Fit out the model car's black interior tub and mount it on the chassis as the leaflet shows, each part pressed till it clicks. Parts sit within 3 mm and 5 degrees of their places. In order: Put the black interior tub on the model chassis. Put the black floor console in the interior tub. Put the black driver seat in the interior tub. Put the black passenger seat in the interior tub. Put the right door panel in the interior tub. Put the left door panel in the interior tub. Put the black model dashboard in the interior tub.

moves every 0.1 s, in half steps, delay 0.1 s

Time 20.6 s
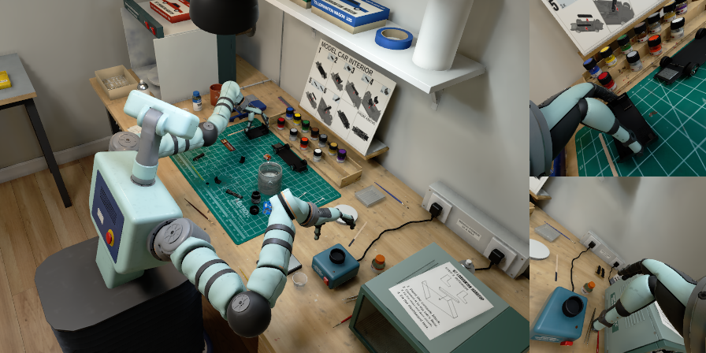C541 R556721449532595508592468523080t513490603i518589604m503590605e499696368 L501766636513595472409500458081t513509603i517414605m504414605e453730571

L498470499t500493502i500506501m500504500
L498482499t499500500i500502499m500503500
Lt499501499i500501499m500505500
Lt500501499m500505500
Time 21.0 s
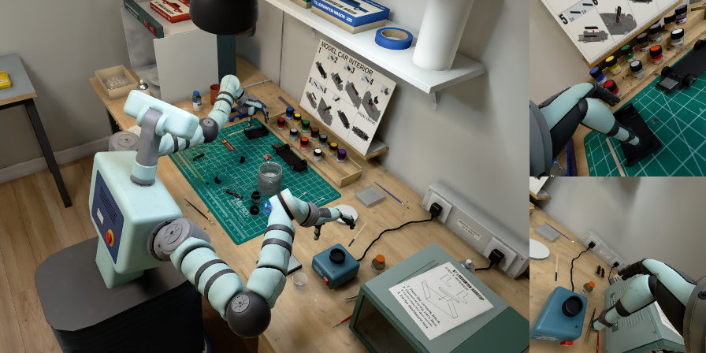C541 R556721449532595508592467523080t513490603i518589604m503590605e499696368 L501760636513595472409500458068t513500606i517421606m504419605e454726571

Lt500499499i500503500m500505500
Lt500498500i500504500m500505500
Lt500503500i500496500m500494500
L493498506t500509499i501489499m500487500
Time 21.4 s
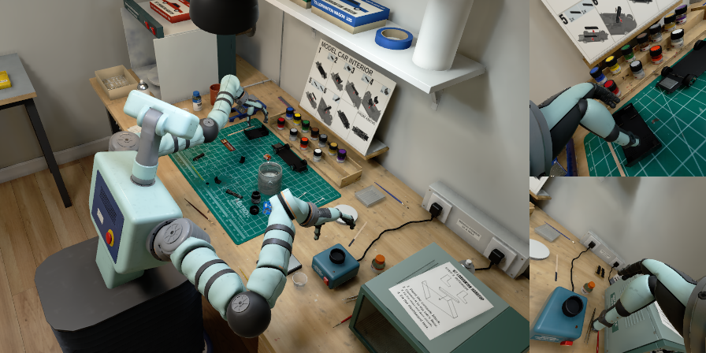C541 R556721449532595508592467523080t513490603i518589604m503590605e499696368 L501760636513595472409500458064t513500605i517423606m504425605e454726571

L488498516t500514496i501484496m500481498
L486500523t500516493i500483493m500481494
L484500525t498513493i500487493m500486493
L484500523m500492495
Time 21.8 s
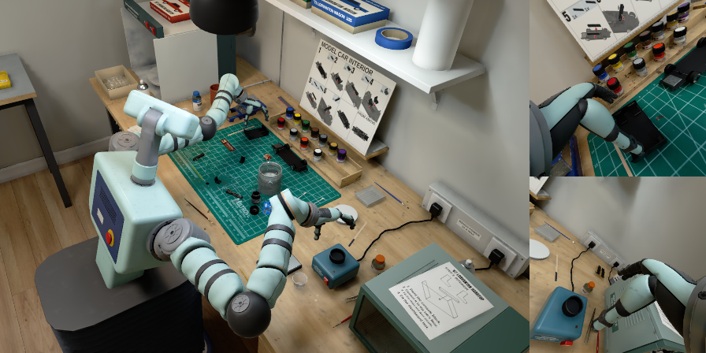C541 R556721449532595508592467523080t513490603i518589604m503590605e499696368 L500760639513595472409500458081t513513602i518408602m504407604e451726575

L487498518t500504498
L491498511
hold
hold
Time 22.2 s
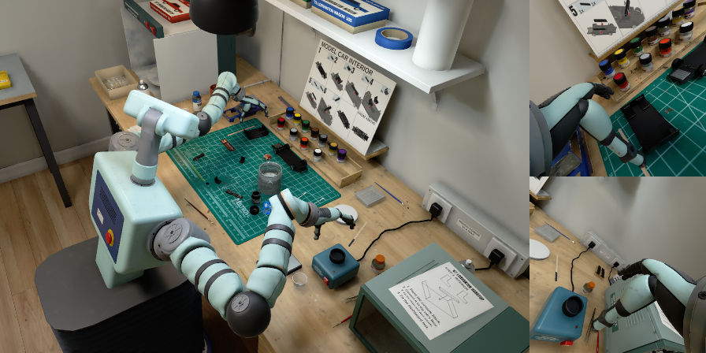C541 R556720449532595508592467523080t513490603i518589604m503590605e499696368 L497761644513595472409500458081t512521598i518400598m504399599e446725580

hold
hold
L502502485500498500500
L506508471
L510516462500498500500
